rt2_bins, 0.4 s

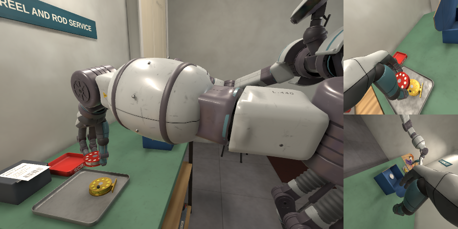R 801 -206 1019, 33 22 -92, -25 96 13, 69, tips 21 13 153, 30 103 154, 6 103 155. L 861 437 953, 1 0 -100, -86 50 -1, 60, tips 21 -16 153, 30 -96 155, 6 -97 155. Base. Camera 518 856 1211, 23 -94 -27, -97 -23 -1

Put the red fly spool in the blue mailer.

0 128 128 128 128 128 128 106 128 128 128 128 128 128 128 128 128 90 61 133 128 128 110 158 128 129 128 128 127 128 128 128 128 128 128 128
